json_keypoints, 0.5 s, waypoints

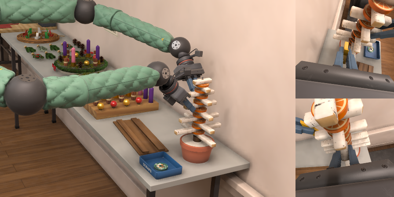R 1050 126 957, 57 43 -71, 60 -80 0, 20. L 1065 258 968, 43 -56 -71, -80 -60 0, 10. Camera 1139 -1582 1628, -14 93 -35, 99 16 4
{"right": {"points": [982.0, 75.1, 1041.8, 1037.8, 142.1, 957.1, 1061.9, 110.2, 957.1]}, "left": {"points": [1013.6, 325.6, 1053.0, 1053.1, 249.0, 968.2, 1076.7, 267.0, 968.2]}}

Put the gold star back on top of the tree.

{"right": {"points": [981.8, 74.6, 1034.9, 1043.9, 133.7, 950.3, 1055.9, 117.8, 950.4]}, "left": {"points": [1001.8, 297.7, 1162.7, 1044.9, 223.9, 1077.8, 1060.9, 236.0, 1077.8]}}
